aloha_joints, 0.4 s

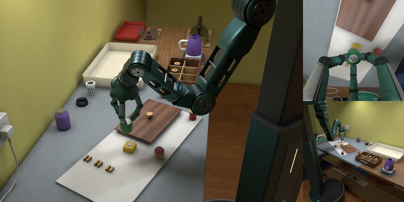R joints -72 20 116 -32 -107 -144, 260 364 945, -1 1 -100, -95 -30 0, 29, tips 0 -21 152, 20 12 153, -20 11 153. Torso joints 685. Base. Camera -584 822 1616, 70 -47 -53, -56 -83 -1
[-1.249, 0.357, 2.016, -0.567, -1.862, -2.505, 0.19, 0.000, -0.021, 0.152, 0.020, 0.012, 0.153, -0.020, 0.011, 0.153, 0.685, 0.000, 0.000, 0.000]

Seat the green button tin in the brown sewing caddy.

[-1.012, 0.366, 2.007, -0.572, -1.862, -2.508, 0.09, 0.000, -0.015, 0.149, 0.012, 0.007, 0.149, -0.010, 0.006, 0.149, 0.685, 0.000, 0.000, 0.000]
